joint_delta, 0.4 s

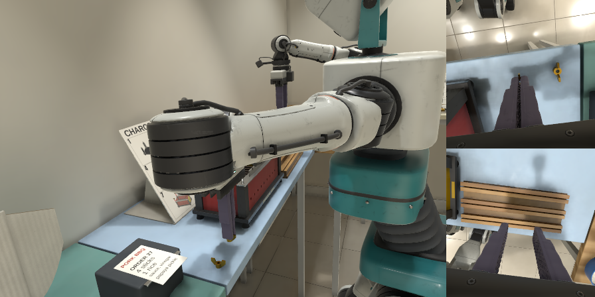R joints 112 61 -93 101 -76 104 -147, 435 -327 1057, 0 0 -100, 14 -99 0, 41. L joints 102 73 -108 137 88 -83 -108, 307 272 894, 0 -1 -100, -14 99 -1, 2. Torso joints 348. Base. Camera -52 764 1279, 56 -78 -29, -82 -56 -8

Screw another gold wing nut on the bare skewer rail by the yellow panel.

R502499501498501502499500 L592414596478666413473498 T498 B500500500
